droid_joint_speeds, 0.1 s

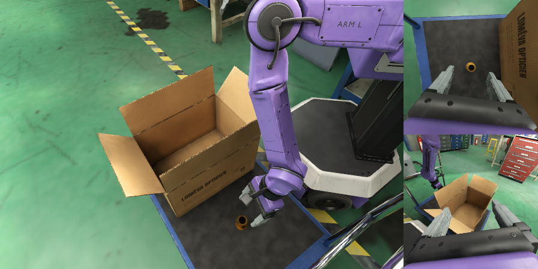R joints 144 48 22 129 59 -22 30, 449 -61 696, 29 88 -39, 94 -17 31, 94. L joints 101 3 -26 119 -40 48 -142, 336 433 355, 32 15 -94, 49 -87 3, 75. Torso joints 406. Camera 377 695 1057, 19 -58 -79, -97 -21 -7

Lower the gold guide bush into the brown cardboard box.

[-0.03, 0.01, 0.01, -0.01, 0.01, 0.00, -0.03, 0.00, -0.55, 0.01, 0.20, -0.56, 0.41, -0.23, -0.11, 0.20, 0.007]
